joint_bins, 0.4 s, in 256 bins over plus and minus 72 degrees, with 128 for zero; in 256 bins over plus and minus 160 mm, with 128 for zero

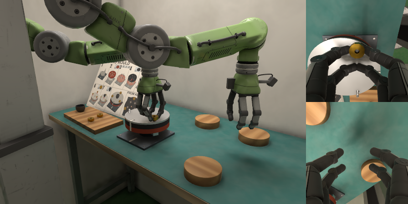R joints 38 -29 75 54 137 124 -115, 373 -428 141, 0 0 -100, -84 -55 0, 49, tips 18 -33 147, 18 33 146, -18 33 147, -18 -32 147. L joints -50 -17 66 47 39 -117 76, 342 -118 111, 0 0 -100, -97 24 0, 21, tips 19 18 146, 18 -19 146, -18 -5 141, -18 5 141. Torso joints 808. Base. Camera -304 -528 406, 81 50 -30, 52 -85 -2

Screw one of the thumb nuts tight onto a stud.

128 128 128 128 128 128 128 101 128 128 128 128 128 128 128 128 128 128 128 128 128 138 116 133 130 124 38 13 128 128 128 128 128 128 128 128 128 128 128 128 128 128 128 128
